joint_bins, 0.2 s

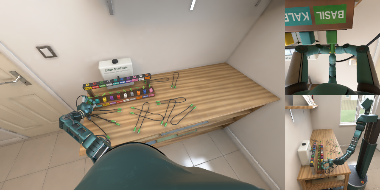R joints -45 35 62 -59 -87 8, 648 289 111, 98 2 -21, 10 84 53, 12, tips 0 -17 137, 15 8 137, -8 5 132. Torso joints 638. Base. Camera 105 -18 708, 62 -15 -77, -24 -97 0

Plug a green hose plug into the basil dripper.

128 128 128 128 128 128 52 128 127 128 129 129 128 123 130 129 128 128 128 128
